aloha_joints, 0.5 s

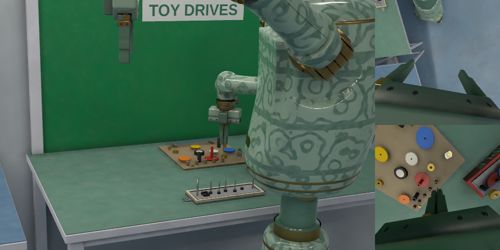R joints -34 34 42 96 79 -104 -70, 146 -595 890, 0 -1 -100, -96 29 0, 2. L joints 134 42 -113 94 159 -117 86, 444 241 1338, 0 0 -100, 0 100 0, 110. Torso joints 469. Base. Camera 367 1529 1550, -4 -96 -27, -100 3 3
[2.336, 0.736, -1.973, 1.633, 2.778, -2.038, 1.496, 1.00, -0.587, 0.598, 0.730, 1.669, 1.386, -1.811, -1.225, 0.02, 0.469, 0.000, 0.000, 0.000]

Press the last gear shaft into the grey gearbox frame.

[2.337, 0.737, -1.973, 1.633, 2.779, -2.039, 1.496, 1.00, -0.728, 0.484, 0.715, 2.057, 1.425, -1.951, -0.658, 0.00, 0.468, 0.000, 0.000, 0.000]
